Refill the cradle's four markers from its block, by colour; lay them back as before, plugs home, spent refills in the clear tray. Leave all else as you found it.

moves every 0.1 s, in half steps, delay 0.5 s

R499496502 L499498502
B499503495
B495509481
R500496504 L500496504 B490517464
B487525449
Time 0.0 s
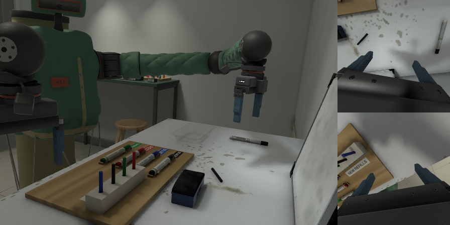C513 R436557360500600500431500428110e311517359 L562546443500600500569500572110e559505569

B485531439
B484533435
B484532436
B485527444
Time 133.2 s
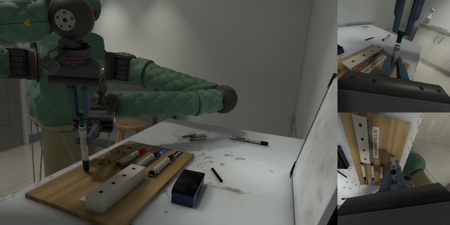C513 R450539398499597524400498500014e325499392 L450555400503524403400500497016e557540516

R500512506
R498510504
R500516506
R500518506 L500498500
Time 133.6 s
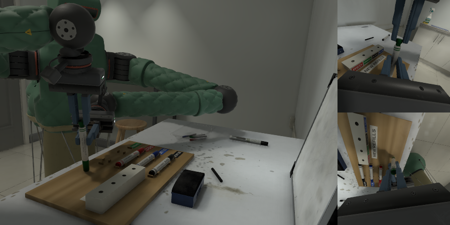C513 R450543398498597524400498500014e325502392 L449555400503524403400500497016e556541516

R500520506
hold
R500518506
R500506503e510502499
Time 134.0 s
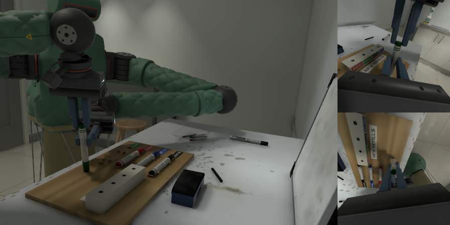C513 R450545399498597524400498500014e325503392 L450556400503524403400500497016e557541516

R500494500
R499492501
hold
hold
hold
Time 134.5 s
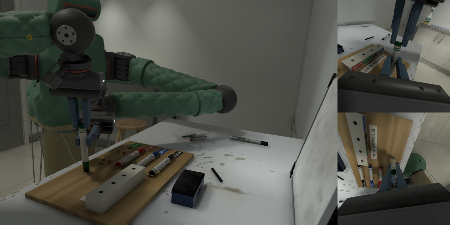C513 R450545399499597524400498500014e325503392 L450556400503524403400500497016e556541516

hold
L500498503500500500510
R500498503 L500498503500500500505
hold
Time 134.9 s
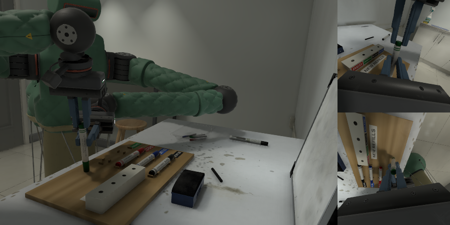C513 R450544399498597524400498500014e325502392 L450556400503524403400500497016e557541516

hold
hold
hold
hold
hold
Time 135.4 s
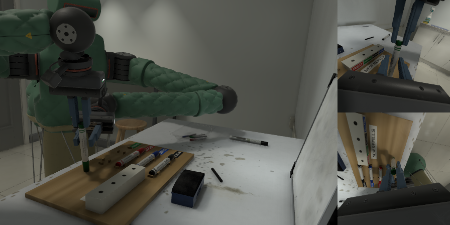C513 R450544399498597524400498500014e325502392 L450556400503524403400500497026e557541516

hold
L501498501
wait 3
L500498503500500500480
hold
hold
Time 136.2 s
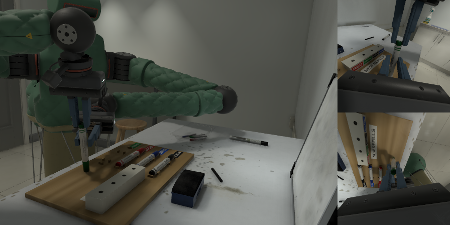C513 R450544399498597524400498500014e325502392 L450556400503524403400500497021e557541516

R499498501
R499500501
R498504504 L500496503
R498508504
R497514505
R498516507
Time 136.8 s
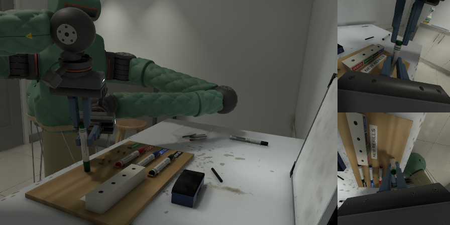C513 R450544399498597524400498500014e325502392 L450556400503524403400500497016e557541516

R498520507
hold
hold
hold
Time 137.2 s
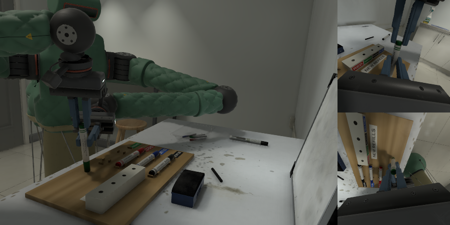C513 R450545399499597524400498500014e325502392 L450556400503524403400500497016e557541516

hold
R498512504
R499500501
R497494500
hold
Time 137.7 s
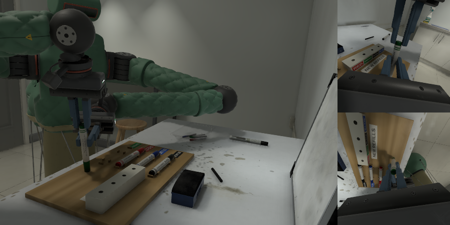C513 R450545399499597524400499501014e325503392 L450556400503524403400500497016e557541516

L500496503
hold
hold
R499498501499500501512
R499498501
